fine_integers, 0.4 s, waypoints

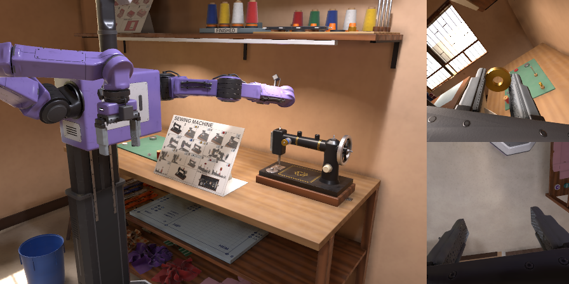R 366 -211 1154, 0 0 -100, 0 100 0, 94. L 209 621 1188, -100 0 0, 0 70 -71, 37. Base. Camera 1141 -771 1445, -60 75 -29, 78 63 1
36587,-21064,115441,-29,31380,-9,9400,20949,62146,118824,-6199,-14833,6180,3652,0,0,0

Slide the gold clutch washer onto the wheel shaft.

36769,-21058,115372,-29,31403,-10,9400,21144,62148,118789,-6190,-14809,6188,0,10926,3,4
